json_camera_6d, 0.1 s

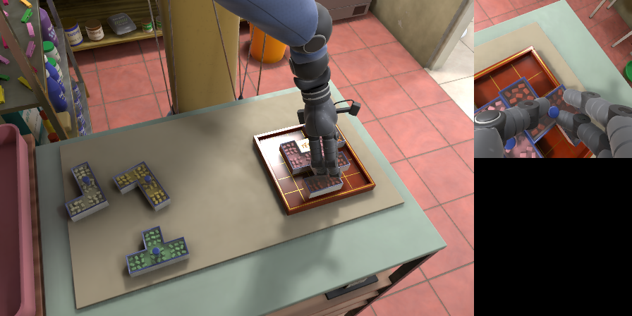R 225 16 896, 30 81 51, -34 59 -73, 11, tips 0 -15 175, 15 23 178, -15 14 175. Base. Camera 828, 4 -58 -81
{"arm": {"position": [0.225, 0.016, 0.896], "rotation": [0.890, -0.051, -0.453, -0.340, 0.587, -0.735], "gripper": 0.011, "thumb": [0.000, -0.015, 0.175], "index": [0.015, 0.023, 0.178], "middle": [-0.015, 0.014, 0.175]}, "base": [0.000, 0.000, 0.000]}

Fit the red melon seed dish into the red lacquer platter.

{"arm": {"position": [0.225, 0.022, 0.904], "rotation": [0.890, -0.051, -0.454, -0.341, 0.587, -0.734], "gripper": 0.000, "thumb": [0.000, -0.007, 0.172], "index": [0.015, 0.023, 0.178], "middle": [-0.015, 0.001, 0.170]}, "base": [0.000, 0.000, 0.000]}
